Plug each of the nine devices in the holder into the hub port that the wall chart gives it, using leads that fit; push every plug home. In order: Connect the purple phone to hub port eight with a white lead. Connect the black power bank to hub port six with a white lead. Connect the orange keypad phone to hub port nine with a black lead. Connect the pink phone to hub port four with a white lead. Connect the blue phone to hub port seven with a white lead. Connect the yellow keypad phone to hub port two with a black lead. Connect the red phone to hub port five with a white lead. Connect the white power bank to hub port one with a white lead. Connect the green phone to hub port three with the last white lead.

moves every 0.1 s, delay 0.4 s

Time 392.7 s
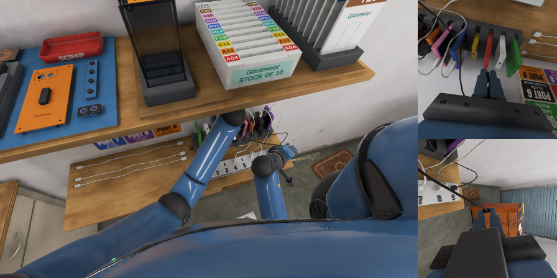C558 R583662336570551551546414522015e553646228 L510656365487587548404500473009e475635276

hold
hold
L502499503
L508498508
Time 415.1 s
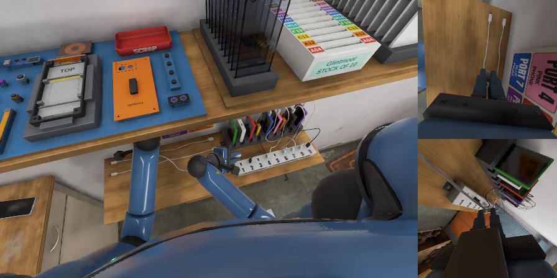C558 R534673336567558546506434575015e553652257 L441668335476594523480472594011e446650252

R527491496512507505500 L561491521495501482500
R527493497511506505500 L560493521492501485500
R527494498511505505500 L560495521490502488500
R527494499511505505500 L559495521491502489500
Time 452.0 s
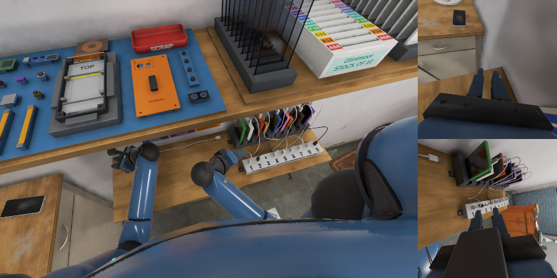C558 R531663334563554556548416527026e556651255 L400681331421561509512501599021e444651247

R490514520471486478503 L492506507501498502506
R489518527469488479500 L492507508500498502500
R487521535468490480500 L491508508500498503500
R486523543472489485500 L491507508500498503500
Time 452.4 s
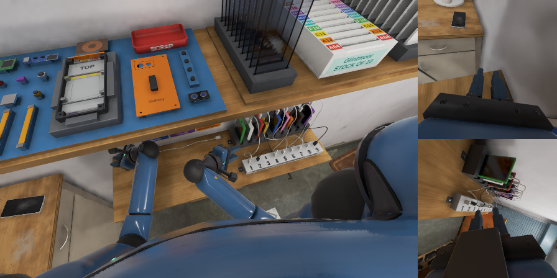C558 R527667339568550553502426567026e548652261 L396683335418557507509501600021e444650251

R486524549477487489500 L492507508501498503500
R487524547483487492500 L494508507501498502500
R488523542488488495500 L496508506500498502500
R489523533492490498500 L498509505
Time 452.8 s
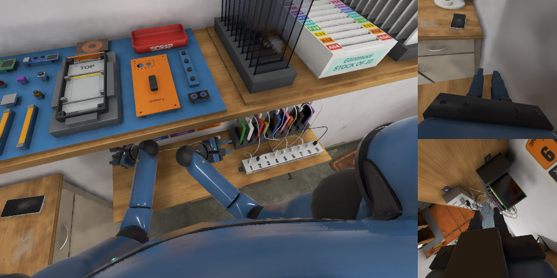C558 R522676353576550542471469590029e534650275 L393687338416554504506501600021e444649257

R491523525495493499500 L500511505500499501500
R492525516497496499500 L503516506
R492526510499497500500 L505519508
R494521505 L504516506
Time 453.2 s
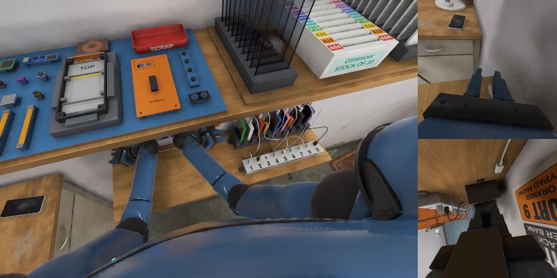C558 R517687372575552542453496588029e524644289 L390690341414551502502501600027e443647262

R496513502 L503510503
R498506500500500501500 L502505501
hold
hold
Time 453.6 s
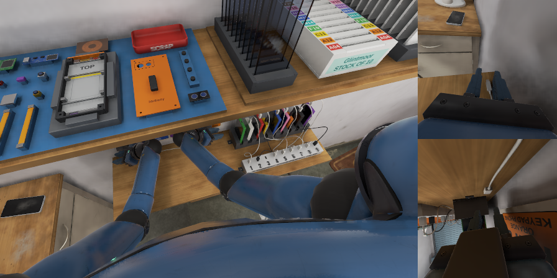C558 R514698379573552544448500585029e519640296 L391698344413550501501501600027e444645268

hold
hold
hold
L499500500
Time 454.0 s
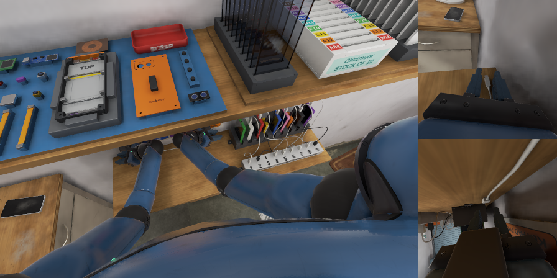C558 R513700379573553544448500585029e518639297 L392700345413550501501501600027e444644269

hold
hold
hold
R500502501 L500502501501500500497
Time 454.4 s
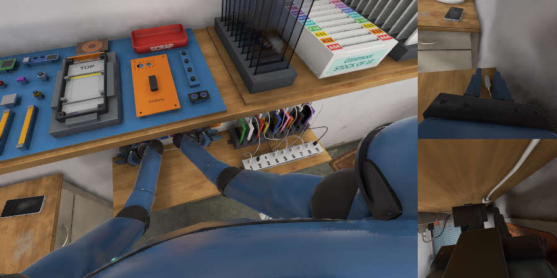C558 R513700379573553544448500585029e518639296 L392700345413550501502501600027e444644268

R500504502500499500500 L500504502501500500497
R500507502 L500506503500501500500
R500509502499498501500 L500509504
R499509502 L500509503
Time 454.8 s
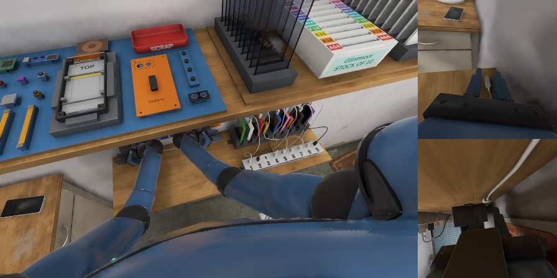C558 R513700380573553544448500585029e518639297 L392700345413550501502500600027e444644269

R500508501 L500508501
R500506500 L500507500
R500505500 L500505500
hold
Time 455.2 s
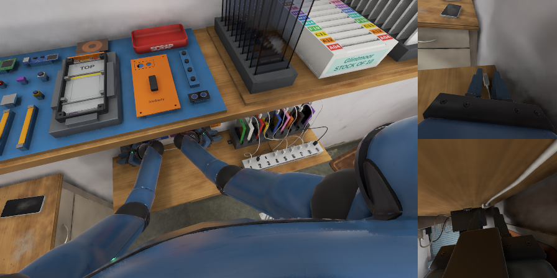C558 R513704380571554545446500584029e517638298 L392704346413550502502500600024e444643272

hold
R500501500500500500500 L500501500500500500500
R500501500500500500471 L500501500500500500476
hold
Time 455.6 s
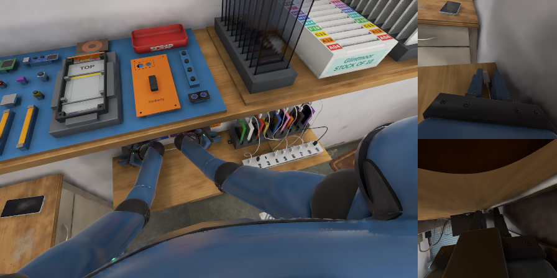C558 R513706381571553546446500584029e516637300 L391706347413550502503500600024e443642273

hold
hold
R500501500
hold
hold
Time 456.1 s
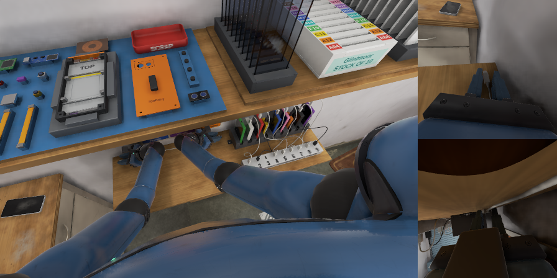C558 R513706381571553546446500584016e516637300 L391706347413550502502500600019e443642273

hold
R500496499 L502496500
R501490497 L504490499
R504481493503502501500 L510480498501500497500
R508474486506504503500 L518473496501499493500
R515469475511507507500 L530467496502497486500
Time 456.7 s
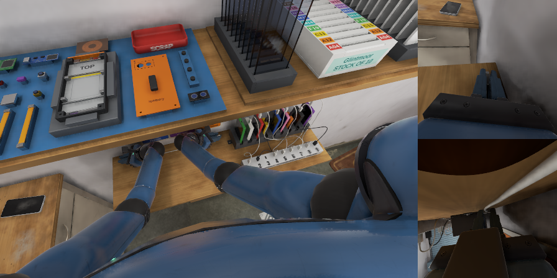C558 R513706381571553546446500584015e517638299 L392706347413550502502500600011e444643273

R521467468516511510500 L541465497503496480500
R525468464519513512500 L548464498503496476500
R526469463520514512500 L551464500503496474500
R526471464520515512500 L553466503505497474500
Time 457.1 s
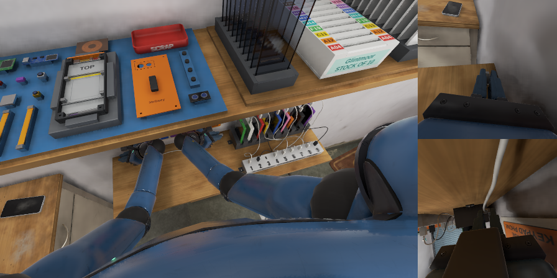C558 R515697376571554546450493586015e526645287 L398696345418557502502498600011e445646265

R526474467519515512500 L556469506508499474500
R526477471518513511500 L558472510512501475500
R526479475517512511500 L560475513514501477500
R525482479516512510500 L562478515512500477500
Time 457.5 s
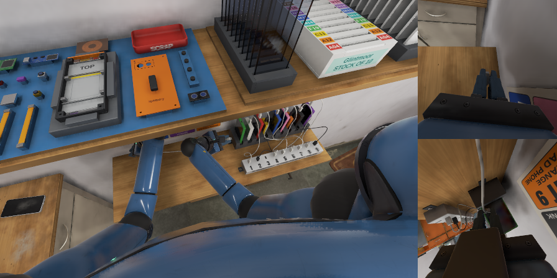C558 R526683360569554548471460587015e540651271 L419680345444583503495493600011e447646265

R525485482515511509500 L563481516508499477500
R524488485513510508500 L563484517503498478500
R524490488512509508500 L563486518499497480500
R523491491512508507500 L562489517495498483500
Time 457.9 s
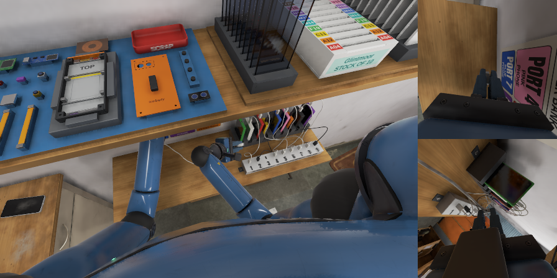C558 R537673348569554549497435576015e550652259 L446668349477595520491478597011e449645266

R522493492511508507500 L562490517492499485500
R522494493510507507500 L562491517491499487500
R522494493510507506500 L562491517491499489500
R522494493510507506500 L562491519495498488500
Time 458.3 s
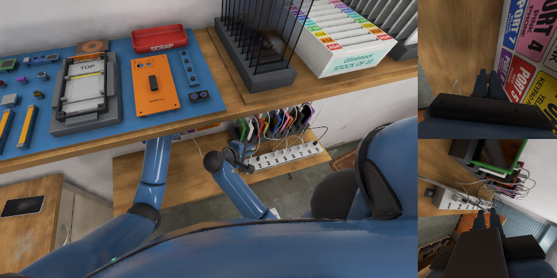C558 R548668341569553550517422560015e557651250 L473661356506597522481479596011e455640276

R522494494510507506500 L561491520500498487500
R520495494509506506500 L558492519502498487500
R518495494509506506500 L553493517502498487500
R515495495507505505500 L544495514502498489500
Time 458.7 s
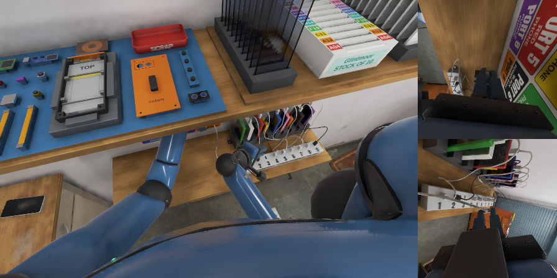C558 R558665338569552550531416544015e560649242 L501658364524597510478496597011e464629289

R512497497505504503500 L534500512501498492500
R508498498504503502500 L525508509501498495500
R505498498503502501500 L518515507501499496500
R502499499 L510516504
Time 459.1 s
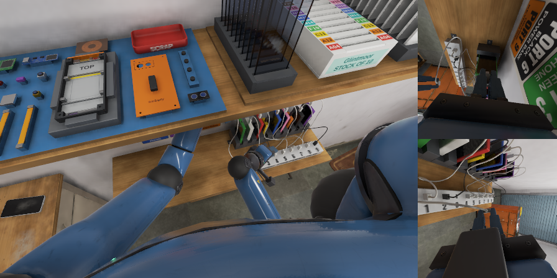C558 R566663336569551551543414528015e561647235 L525655371541590512475499597011e471622294

L504512501
R500500500 L500506500
L499502500
hold
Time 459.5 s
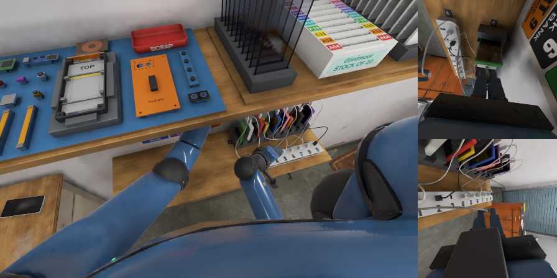C558 R570662335570551551546414522015e560646233 L535659375548587513474500596011e474619295

hold
hold
L501502500500499499500
L501505501
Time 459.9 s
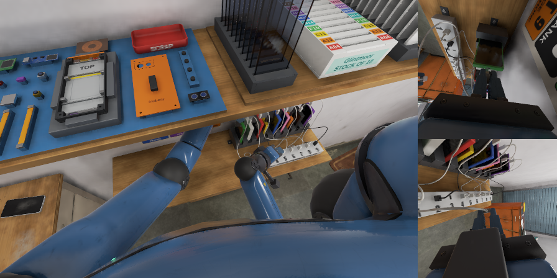C558 R570662335570550551546414522015e560647233 L536661375548587514473499596011e474620295

L501506501
L500505500
L500506500
L500506500
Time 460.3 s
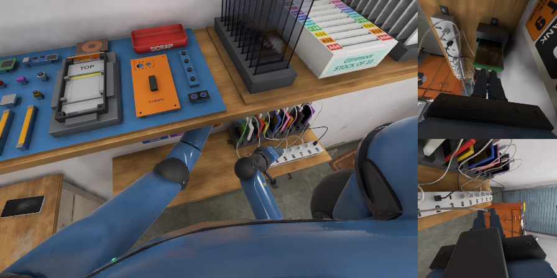C558 R570662335570551551546414522015e560647233 L536662375548586514472500596011e474620295

L500507500
L500510499
L500512499
L500512500
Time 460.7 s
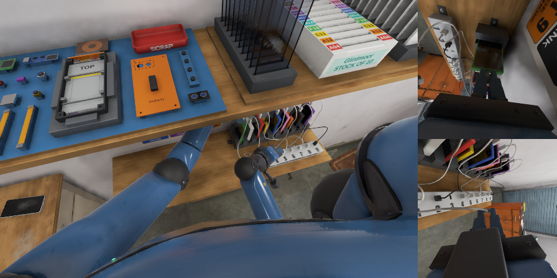C558 R570662335570550551546414522015e560647233 L536664376549586514472499596011e474620295

L500512500
hold
hold
hold
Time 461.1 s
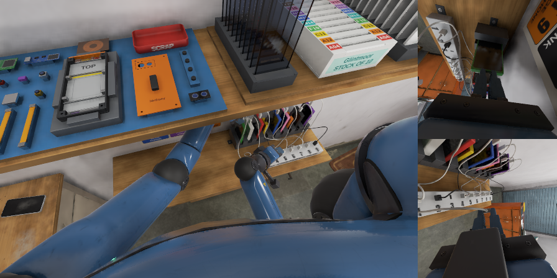C558 R570662335570550551546414522015e561647234 L536666376549586515472499596011e474620295

L500506500
L500503500499500501511
L500501500
L500500500
L500499499
hold
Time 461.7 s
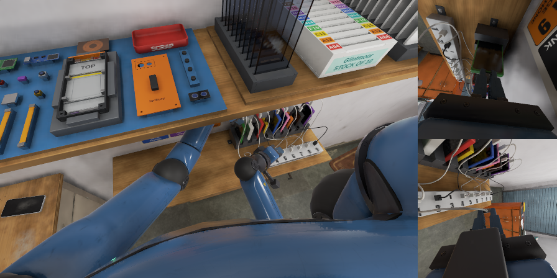C558 R570662335570550551546414522015e560647233 L536666376549586514473500596011e474620295

hold
L500499500
L498495500
L495490499
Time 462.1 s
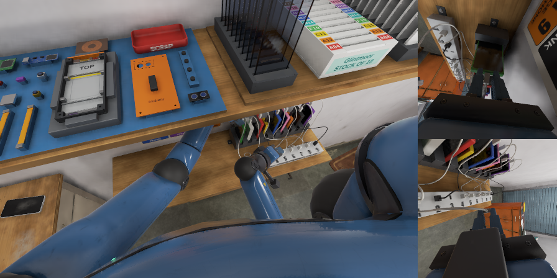C558 R570662335570551551546414522015e560647233 L536665375549586514473500596022e474620295

L489483496
R500500500500500501500 L482478493500500501500
R500499500503504503500 L468481487500502506500
R500499501506509505500 L455488479499504512500
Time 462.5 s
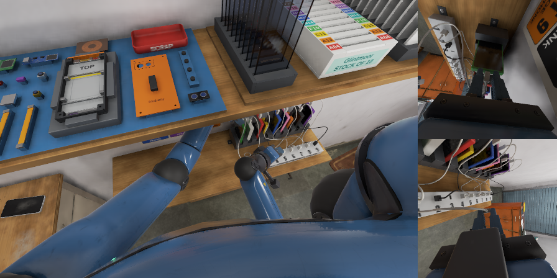C558 R570662335570551551546414522015e560647233 L535663375549586514472500596022e473620294

R499500503507513508500 L447496473499506517500
R499500504509516510500 L443501470500507521500
R500500505510517511500 L442502470507507521500
R500500505511518512500 L442502472514507519500
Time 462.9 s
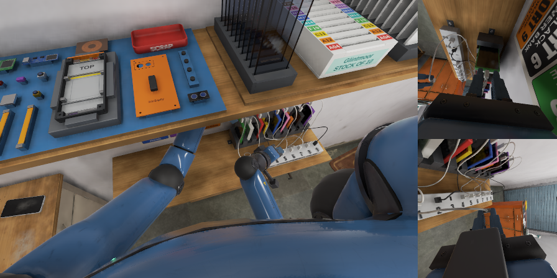C558 R570662335571551548551415515015e559647235 L522655369541590513475497597022e468626291

R499500504512520513500 L441503471516507520500
R498500504513522514500 L440504471514507523500
R498501505514524515500 L439505472509507525500
R498503507515526517500 L439507472504507526500
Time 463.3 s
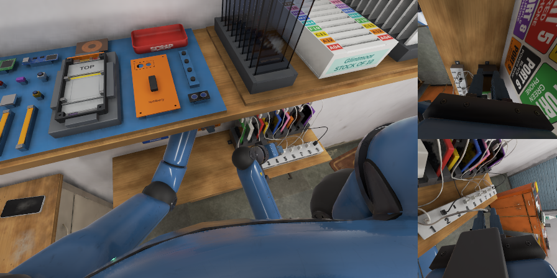C558 R570662337573557538565425487015e555650243 L496656356515597521488480597022e462637278

R497504509517528518500 L440509473500506526500
R497504510518529519500 L442510474496504524500
R496506510519529520500 L442511474493502522500
R496509509520527519500 L442512473490500520500
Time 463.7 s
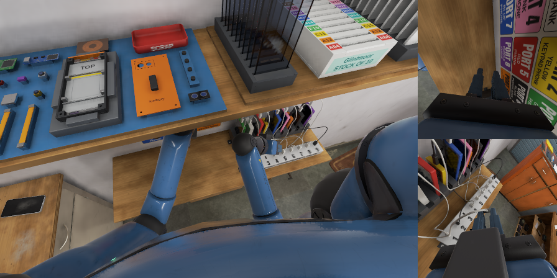C558 R569663340570567525568449447015e550652254 L469658344484592536509465593022e455647260

R497517507515524516500 L442513472488499519500
R497526505509520513500 L442513471487498517500
R498535504505512507500 L447511475490499515500
R499540502502505503500 L455509479494501513500
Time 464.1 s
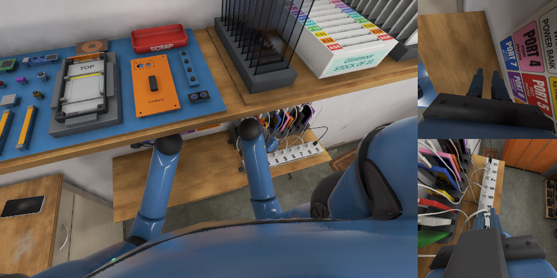C558 R568666344557580518545487412015e548652262 L443663332456585529522479595022e449650248

R500536500501501501500 L466507485498502511500
R500529499 L477505490499502508500
R500521499 L488502494
R500514499 L496500498
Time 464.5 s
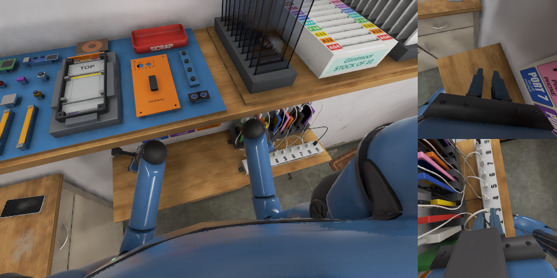C558 R567681346550585514527500404015e548652261 L421668322438577517524498597022e445652238

R500507500
hold
hold
hold
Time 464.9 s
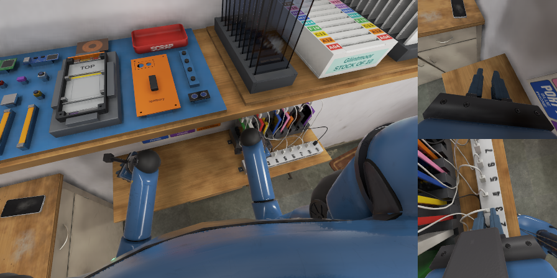C558 R567691346550585515527501404015e548652259 L414669319433572517526500597022e444652234

R500502499500500499500
R500505500500500498500 L500500500
R500507500
R500507500
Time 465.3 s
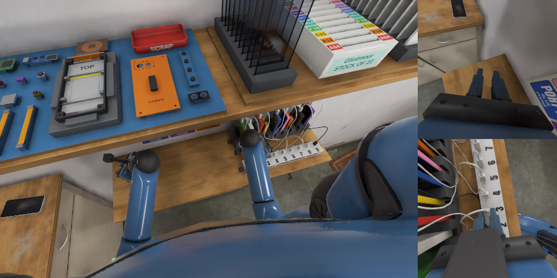C558 R567692346550585515527501404015e548652259 L414669319433572517525500597022e444652233

R500507500
R500507500
R500508500
R501510500
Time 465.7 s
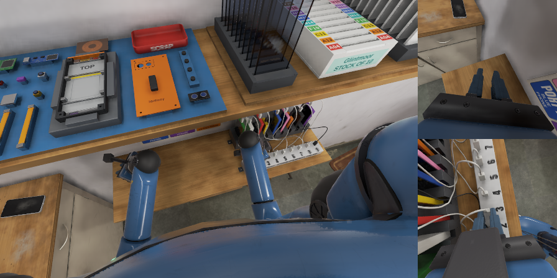C558 R567694346551585515527500404015e548652258 L414669319433572517526500597022e444652234

R501511500
R501512500
R501509501
hold
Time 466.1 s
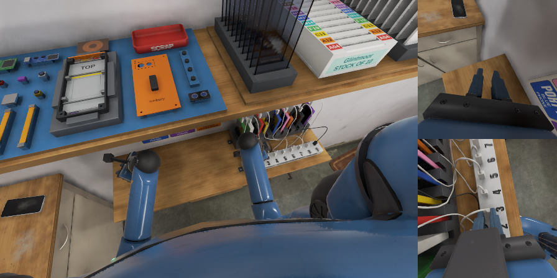C558 R567696347552584515527501404015e549652259 L414669319433572518525500597022e445652234

hold
hold
R501506500
R500502500499499502511
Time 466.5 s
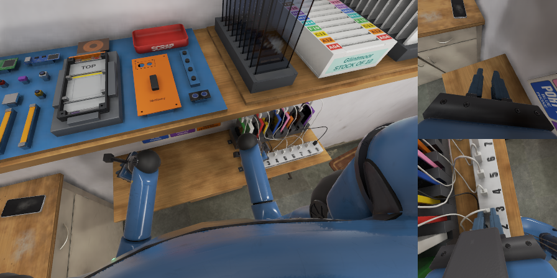C558 R567697347553583515527501404015e549652260 L414669319433572518525500597022e445652235

R500501500
R500499500
hold
hold
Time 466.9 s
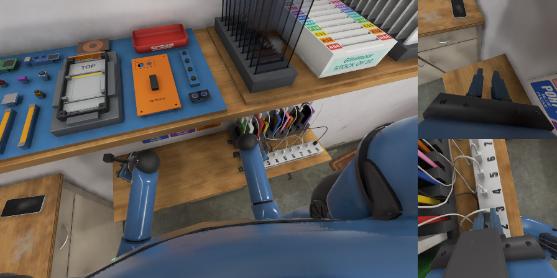C558 R567697346552584515527500404015e549652258 L414669319433572517526500597022e444652234

hold
R499499501
R498495500
R496490499
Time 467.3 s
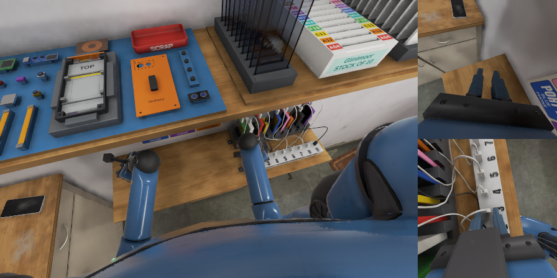C558 R567696346551585515528500404026e549652258 L414669319433572517526500597022e444652234

R493482497
R490474496
R487467493
R484463490501500500500 L499500499
R482459485505497500500 L497500494
